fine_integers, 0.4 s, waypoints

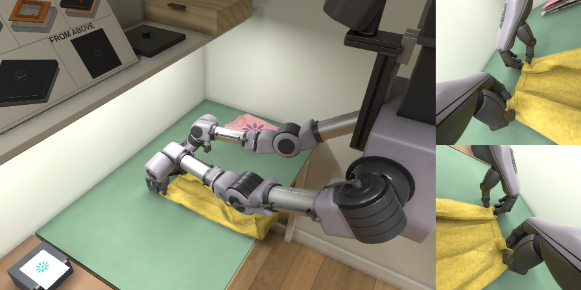R 696 -67 17, -4 -4 -100, 76 65 -5, 2, tips 17 44 120, 22 58 123, 5 64 124, -12 63 122, -32 64 109. L 696 62 17, -4 3 -100, -75 66 5, 8, tips 16 -38 122, 22 -60 124, 5 -62 124, -12 -60 122, -31 -61 109. Base. Camera 59 743 938, 40 -68 -61, -86 -52 1
69551,-6698,1679,-12995,-28377,771,246,1650,4360,11954,2152,5845,12294,500,6367,12394,-1219,6308,12201,-3156,6371,10913,69570,6228,1650,12854,-28386,-755,780,1572,-3842,12194,2164,-5999,12378,500,-6245,12430,-1192,-5994,12171,-3090,-6054,10893,0,0,0

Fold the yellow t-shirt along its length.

69362,-6827,1700,-12948,-28282,855,0,1790,5725,11401,2052,4951,12000,500,5670,12252,-1206,5856,12201,-3048,6034,10913,69381,6382,1672,12836,-28348,-883,0,1740,-5411,11613,2053,-5081,12118,500,-5633,12281,-1186,-5730,12172,-3082,-5813,10893,-5,8,-1
